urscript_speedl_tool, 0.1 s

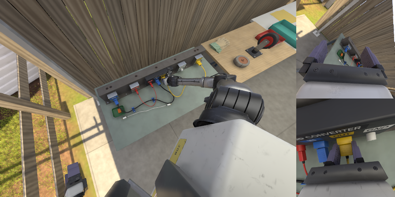R 164 829 519, -30 75 59, 89 0 46, 33. L -360 558 -153, -52 24 82, 49 -70 52, 94. Base. Head -57 69. Camera 897, 0 93 36, 100 0 0

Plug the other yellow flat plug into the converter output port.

speedl(in_tool([-0.020, 0.004, -0.018, 0.00, 0.00, 0.00]), a=5) # right
rq_move(253) # right
speedl(in_tool([0.000, 0.000, 0.000, 0.00, 0.00, 0.00]), a=5) # left
rq_move(0) # left
set_base([0.000, 0.000, 0.00])
set_head([0.00, 0.00])
